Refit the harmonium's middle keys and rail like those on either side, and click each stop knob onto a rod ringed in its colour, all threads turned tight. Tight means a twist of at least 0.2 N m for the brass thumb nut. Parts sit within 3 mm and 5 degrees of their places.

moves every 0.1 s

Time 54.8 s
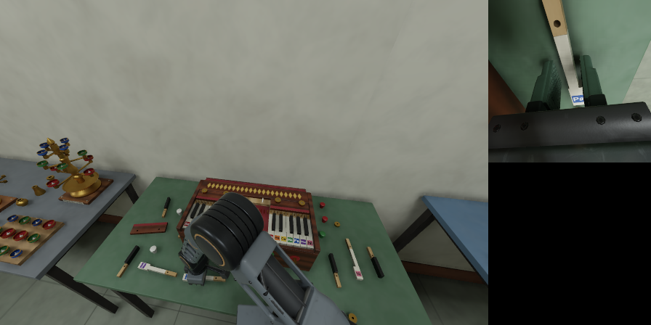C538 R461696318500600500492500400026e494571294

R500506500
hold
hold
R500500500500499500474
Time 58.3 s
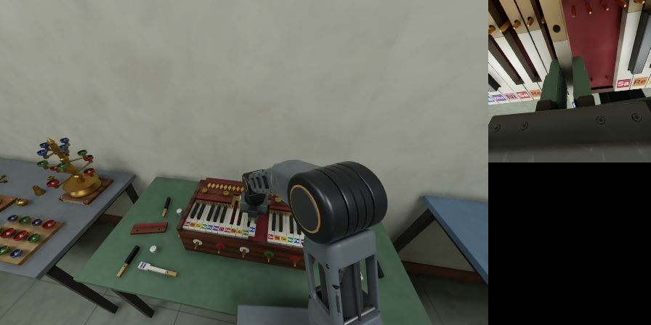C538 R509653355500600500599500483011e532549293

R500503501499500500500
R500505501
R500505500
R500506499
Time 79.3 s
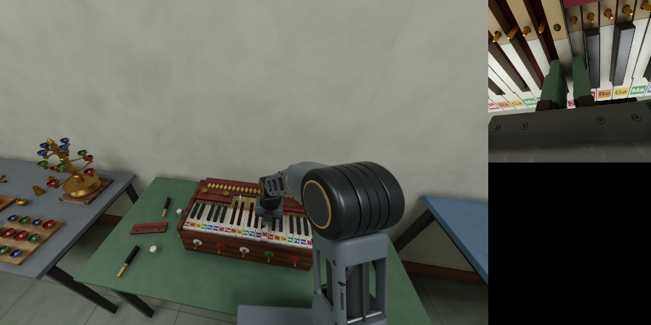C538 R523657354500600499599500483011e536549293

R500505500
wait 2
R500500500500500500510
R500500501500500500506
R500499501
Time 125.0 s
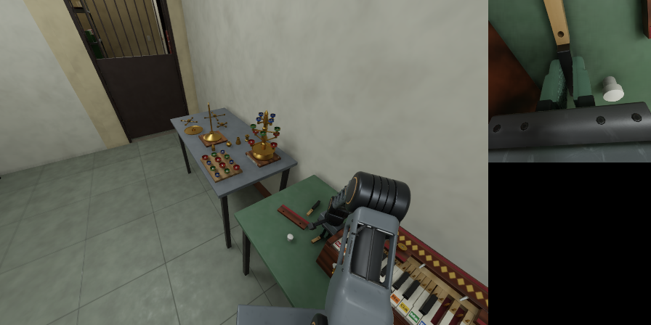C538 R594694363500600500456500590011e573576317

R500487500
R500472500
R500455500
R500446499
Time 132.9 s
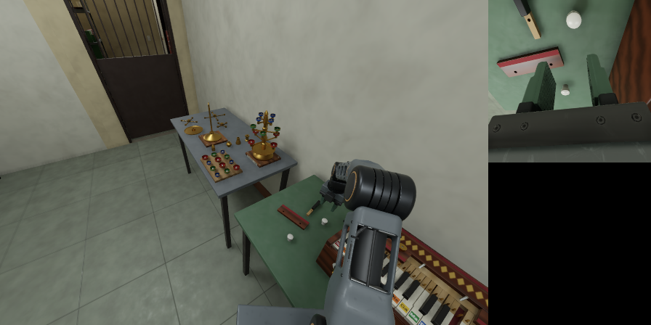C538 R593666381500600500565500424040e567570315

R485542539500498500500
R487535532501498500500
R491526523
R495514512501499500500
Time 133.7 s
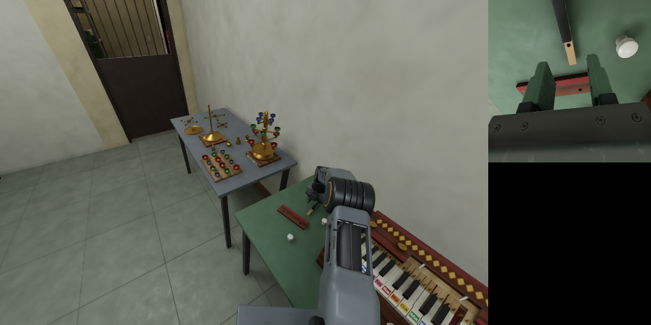C538 R587682396500600500568500426040e566588327

R506508505500500500486
R511516510
R515522513500499500500
R515522513
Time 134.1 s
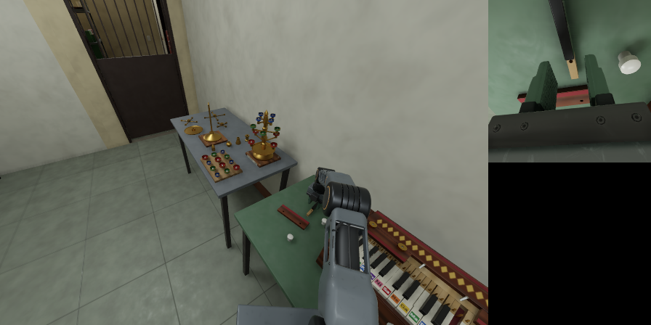C538 R591687399500600500568500427032e568596329

R510519510
R505515505
R501509502
R501505501
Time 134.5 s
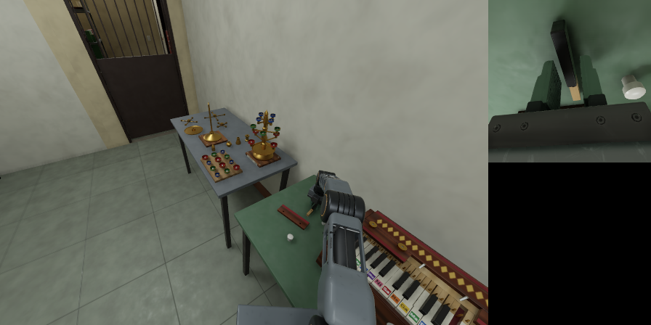C538 R594694402500600500568500427026e569605331

R500502500
hold
hold
R500500501500500500474
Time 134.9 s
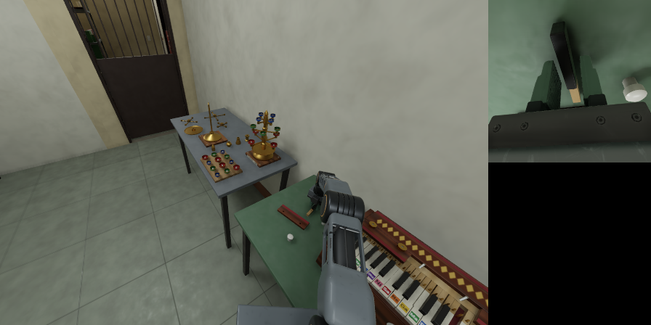C538 R594695402500600500568500427026e569605331

hold
R500500500
hold
hold
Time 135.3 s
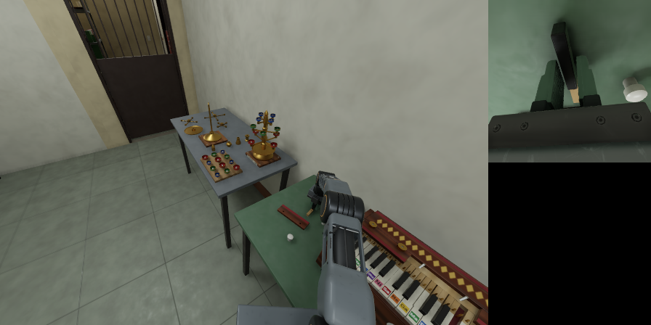C538 R594695402500600500568500427015e569606331

hold
hold
hold
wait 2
R500486500
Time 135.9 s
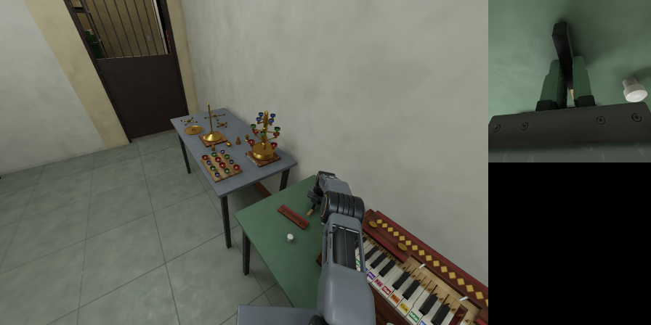C538 R594694402500600500568500427011e569606331

R501470498500501500500
R504456488500509500500
R508450477500518500500
R512446468500525500500
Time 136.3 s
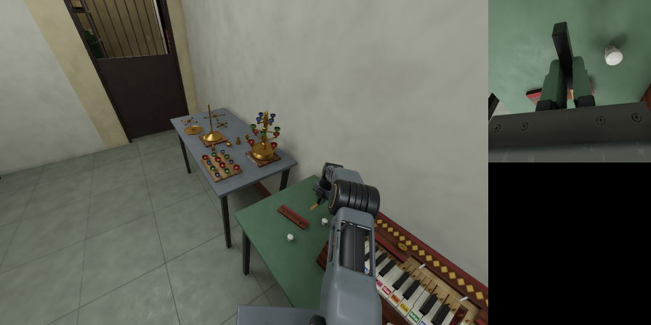C538 R595679398500600501559500419011e569590326

R513447462500528501500
R514447460499531501500
R514447459499531500500
R515447459499532500500
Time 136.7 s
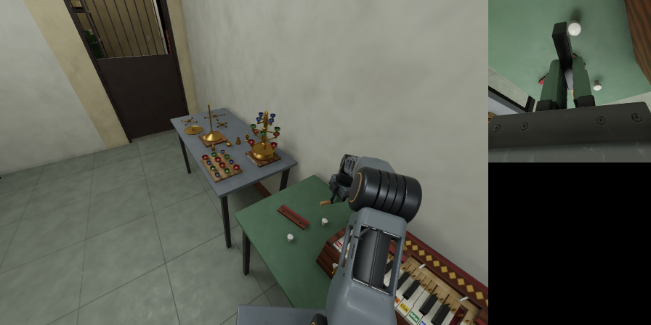C538 R601656382500600500520500402011e569568312

R515449458500532500500
R517458454500536500500
R519470448500540501500
R521483444500544501500
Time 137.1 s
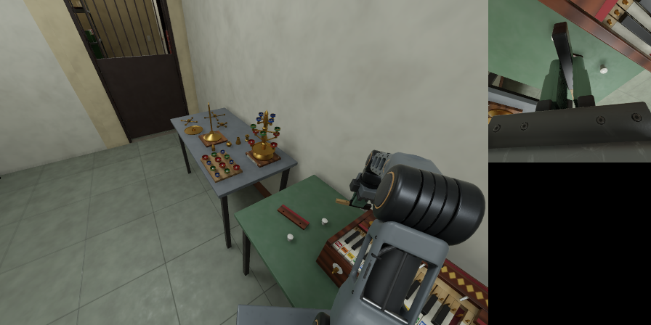C538 R608639363500600501469501405011e568554296

R521494444499544500500
R520500443499545500500
R521501443500545500500
R521500442500545500500
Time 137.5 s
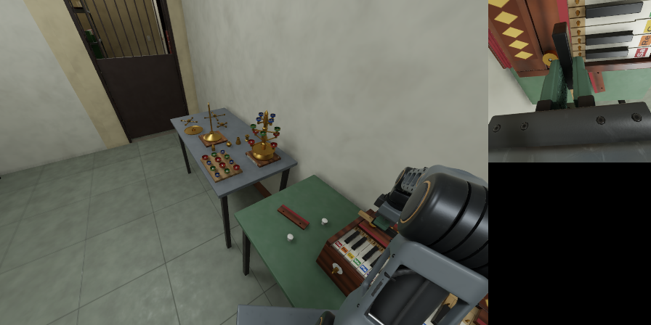C538 R618637336500600501414500450011e567548283

R521500443500545500500
R521500443500544500500
R521500442500545500500
R521500442499545500500
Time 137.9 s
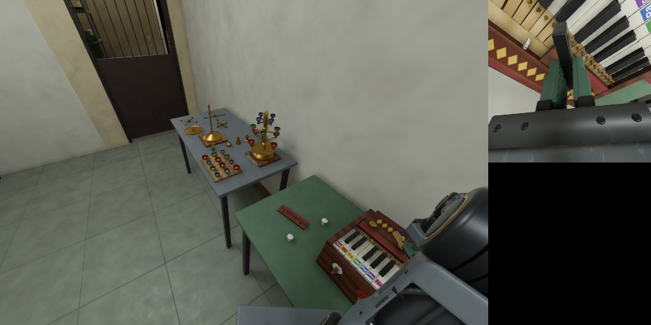C538 R627637313500600501401500512011e565544273

R521501442499545500500
R521501443499545500500
R521501444500544500500
R520508447500541500500
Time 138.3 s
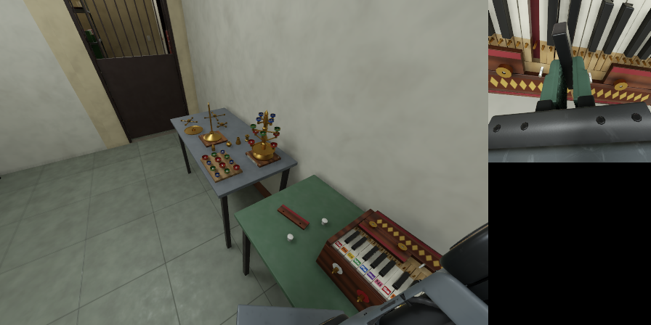C538 R635637289500600501427499569011e566543266

R518517452499537500500
R512527470499523500500
R505531488499510499500
R501522498
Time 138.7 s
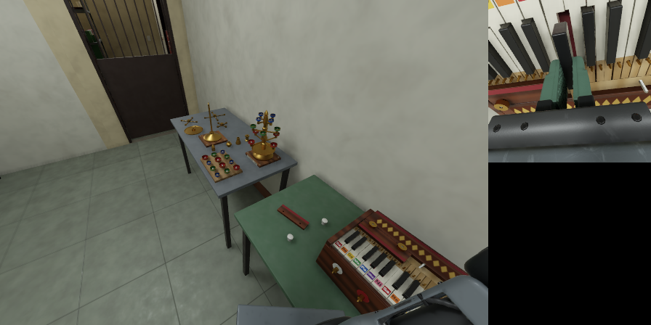C538 R639648279500600500450500586011e573546264

R500509500500500500500
hold
hold
hold
R500501500
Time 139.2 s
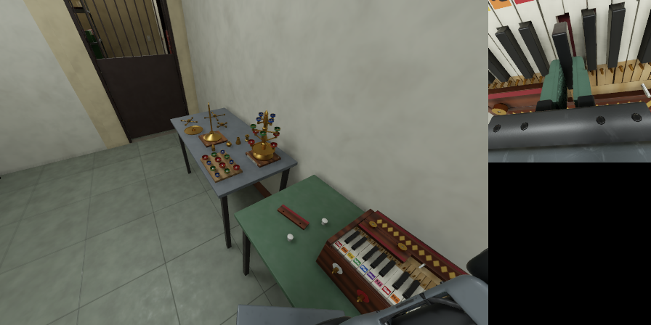C538 R639649279500600500449500586011e574546264

R500503500
R500505501
R500506501
R500506500
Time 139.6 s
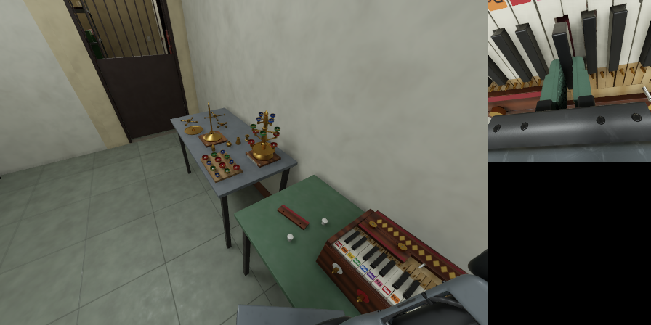C538 R639651279500600500449500586011e575547264

R500505500
R500505500
R500505500
R500505500
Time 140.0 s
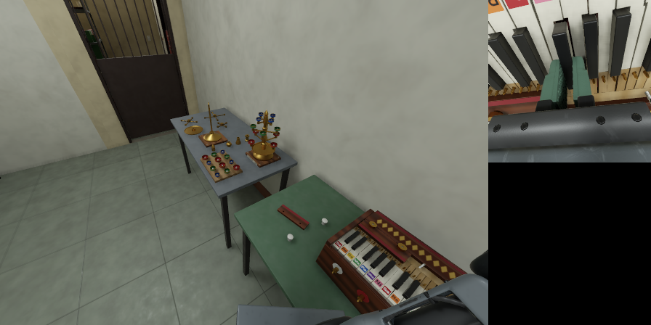C538 R639653279500600500449500586011e576547265

R500506500
R500506500
R500506500
R500505500
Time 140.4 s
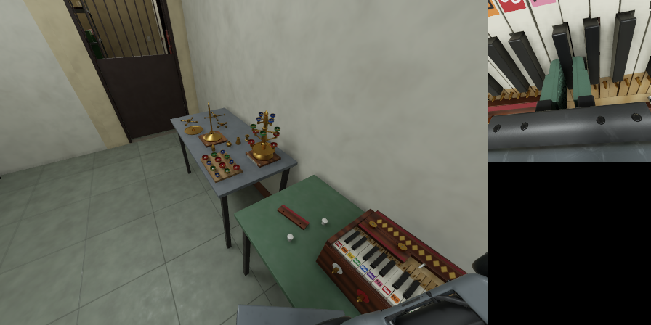C538 R639656279500600500449500586011e578548265

R500505500
hold
hold
R500500500501499500510
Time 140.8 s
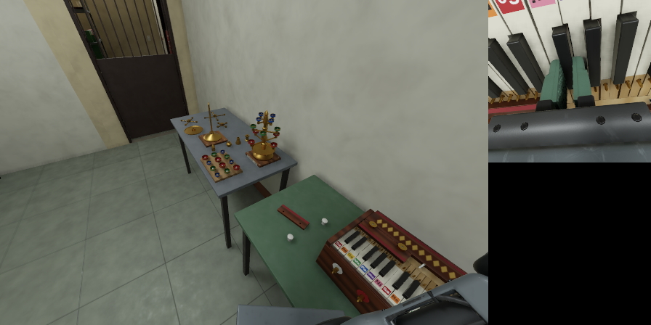C538 R639657279500600500449500586011e579548265

R501500500501499500506
R501499500500500500500
hold
hold
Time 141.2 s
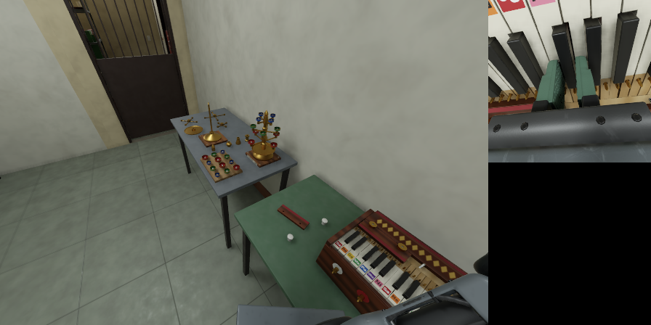C538 R639657279499600500449499586017e579548265

R500500500
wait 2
R498488502500499500500
R495478507500497500540
R484481523500490500540
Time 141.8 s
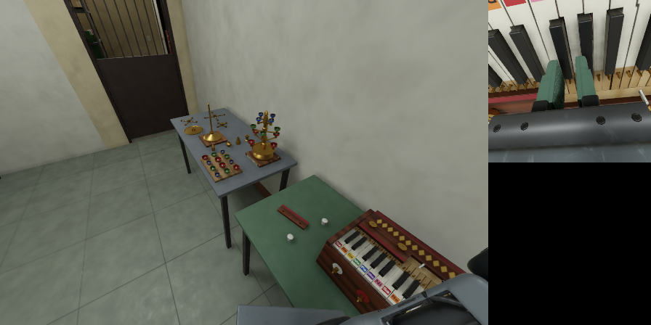C538 R638651281500600500446499584017e576547265

R473491540500483500540
R465498550500479500540
R463500552500478500540
R462500554501477500540
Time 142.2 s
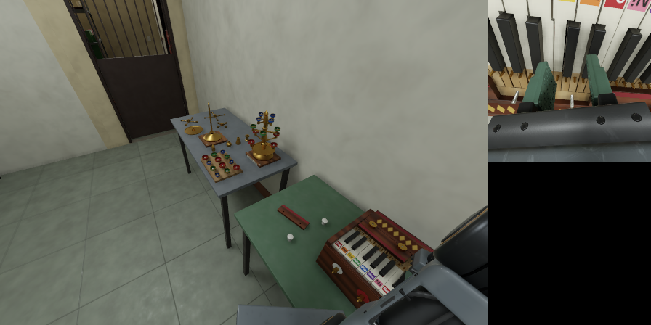C538 R623650301500600500423500564044e568544270

R462500554501477500538
R462500554501477500500
R461501555500477500500
R462501555500477501500
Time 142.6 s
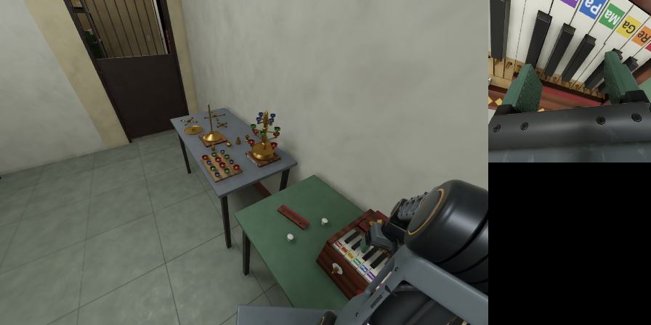C538 R607650324500600500406500535078e563544276

R462500554501477501500
R462500554501477500500
R462500554501477500500
R462502554500477501500
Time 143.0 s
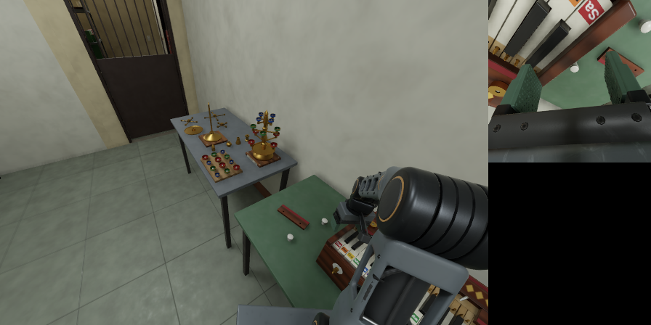C538 R591650346500600500400500502078e560547285

R463505554500478501500
R465516551501479500500
R466528549501479500500
R467535547500480500500
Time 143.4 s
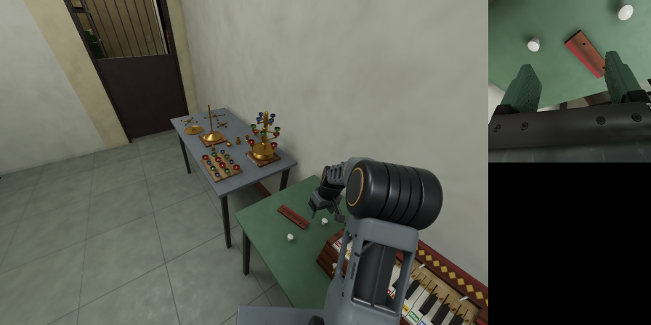C538 R576658367500600500404500472078e558554300

R468536546500481500500
R468537546501481500500
R469537546501481500500
R469537546501480500500
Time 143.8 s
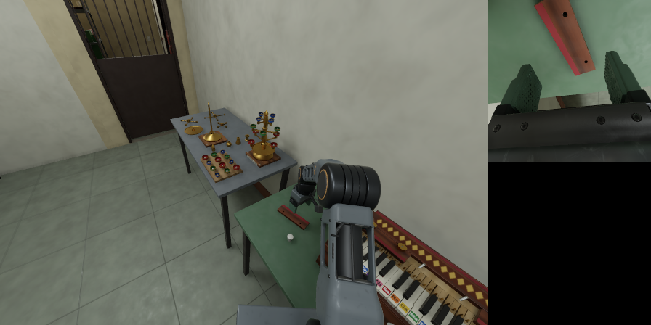C538 R563673386500600500415500447078e554568317

R470536544501481500500
R475530536500485501500
R482522527500489501500
R490513515501494500500
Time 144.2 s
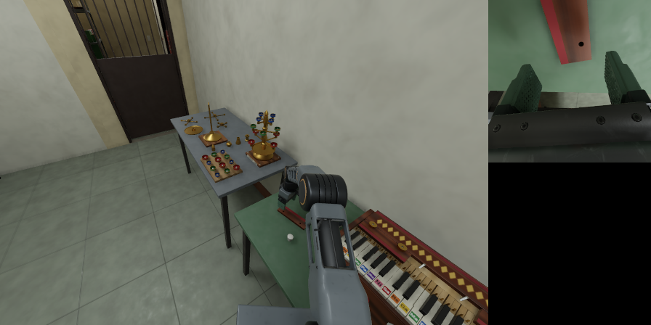C538 R553684399500600499428499431078e549585328

hold
hold
hold
hold
hold
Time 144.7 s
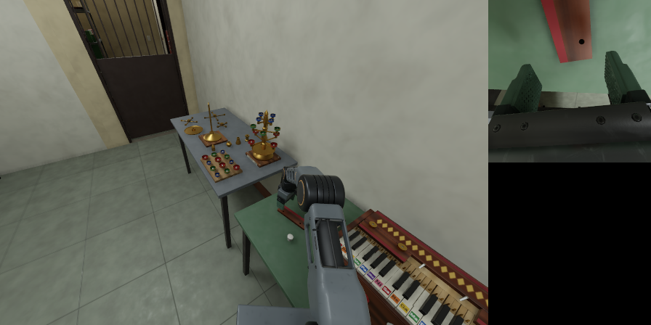C538 R553684400500600500428500430078e549587329

R507508492500500500486
R513516484
R516521479
R514521480
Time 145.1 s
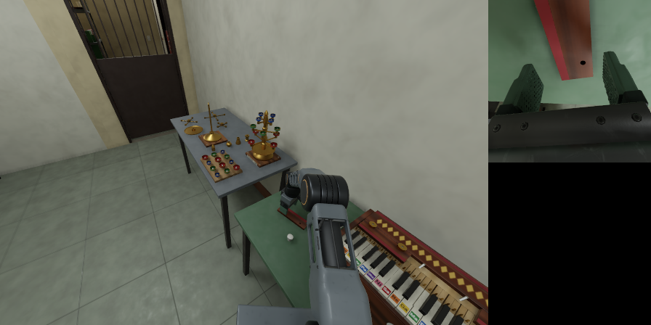C538 R557690394500600500428500430069e551586329

R510520486
R505516494
R501510499
R500505500
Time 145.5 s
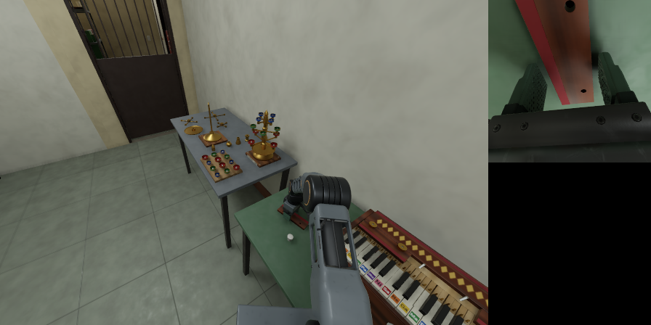C538 R560697391500600500428500430064e553588329

hold
R500501500
R500500500500500500460
R500500500500500500460
R500500500500500500460
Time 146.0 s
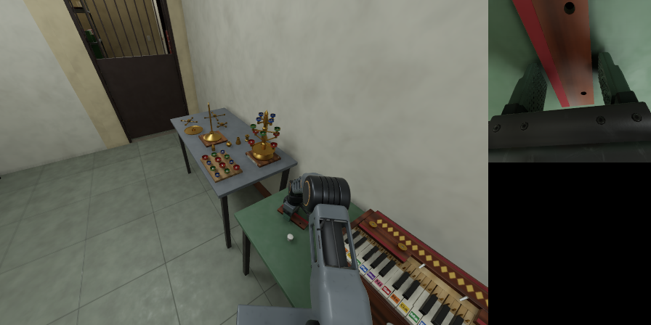C538 R560697391500600500428500430064e553588330

hold
hold
R500500500500500500460
R500500500500500500490
